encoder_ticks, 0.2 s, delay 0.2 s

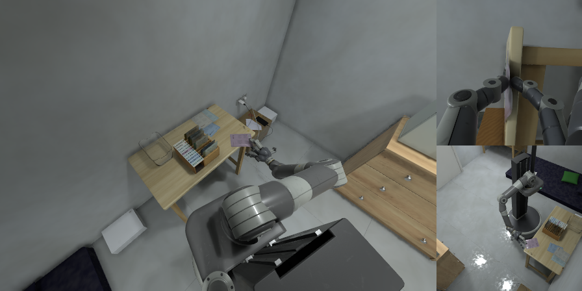R joints 95 100 28 82 54 71 -15, 496 -404 0, 100 9 -4, -4 0 -100, 1, tips 0 -12 177, 30 117 164, 0 12 180, -30 120 162. Torso joints 773. Base. Head -28 55. Camera 4 122 931, 51 -27 -82, -47 -88 0
3132,3181,2368,2981,2664,2858,1880,1,0,-12,177,30,117,164,0,12,180,-30,120,162,773,0,0,2048,1730,2673

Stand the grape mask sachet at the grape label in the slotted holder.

3136,3140,2369,3032,2707,2811,1873,0,0,-8,175,30,120,161,0,3,176,-30,116,164,773,0,0,2048,1731,2674
